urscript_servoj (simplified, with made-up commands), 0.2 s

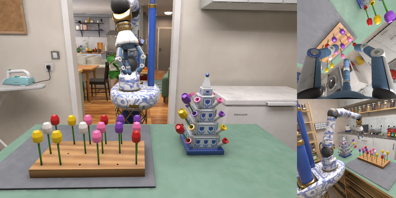R joints -19 17 -24 89 19 64 -28, 564 44 352, 22 17 -96, 92 30 26, 45, tips 0 -30 146, 27 15 146, -26 15 146. Torso joints 585. Base. Camera 1293 88 452, -96 3 -28, 3 100 1
servoj([-0.3297, 0.2945, -0.4113, 1.5484, 0.3281, 1.1244, -0.4909])
rq_move(174)
set_thumb([0.000, -0.030, 0.146])
set_index([0.027, 0.015, 0.146])
set_middle([-0.026, 0.015, 0.146])
set_torso([0.585])
set_base([0.000, 0.000, 0.0000])

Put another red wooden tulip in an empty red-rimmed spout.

servoj([-0.3433, 0.2577, -0.4698, 1.6085, 0.2095, 1.0839, -0.3728])
set_middle([-0.026, 0.016, 0.146])
set_base([0.000, 0.000, 0.0002])
